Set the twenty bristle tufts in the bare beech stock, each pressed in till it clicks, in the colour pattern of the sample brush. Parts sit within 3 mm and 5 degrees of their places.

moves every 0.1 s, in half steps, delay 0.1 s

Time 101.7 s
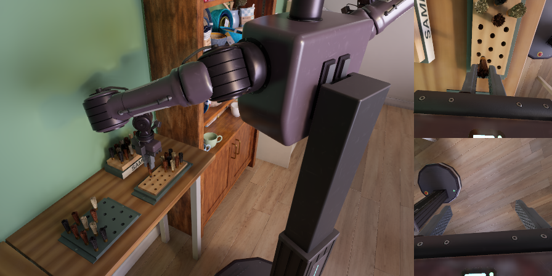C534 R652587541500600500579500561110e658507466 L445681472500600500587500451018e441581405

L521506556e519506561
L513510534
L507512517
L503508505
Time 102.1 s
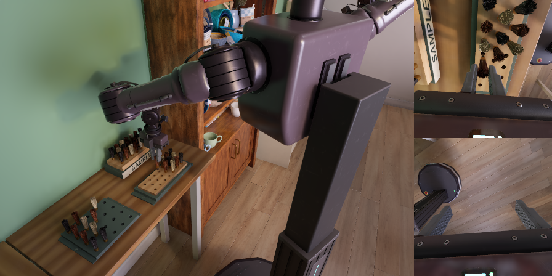C534 R652587541500600500579500561110e658507466 L448683481500600500587500451018e444583414

hold
hold
hold
hold
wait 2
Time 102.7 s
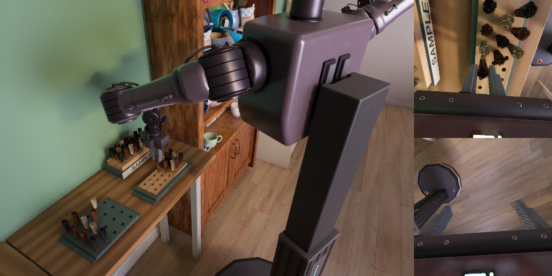C534 R652587541500600500579500561110e658507466 L448683482500600500587500451018e445583415

L497498497
hold
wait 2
L501506498
L503512497
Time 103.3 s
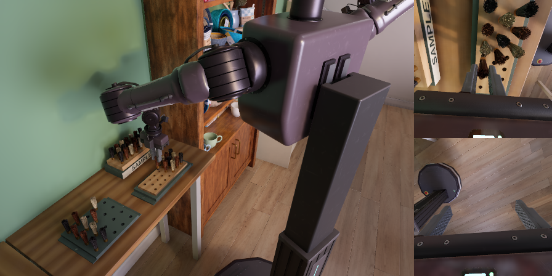C534 R652587540500600500579500561110e658507466 L448683482500600500587500451018e445583415

L501516498
L499516496
L501516496
L501518498
